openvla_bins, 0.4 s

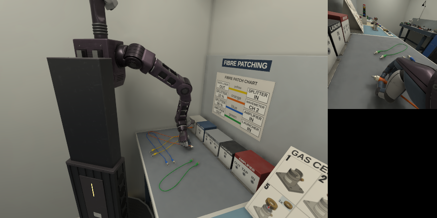R 169 250 972, 44 88 15, -32 32 -89, 2, tips 14 27 90, 16 45 92, 6 37 54, -8 34 49, -18 34 44. Base. Camera 576, 1 -94 -34

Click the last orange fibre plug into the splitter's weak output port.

139 109 116 150 94 112 1 128 124 130 128 131 130 128 129 128 127 129 128 128 128 128 128 128 128
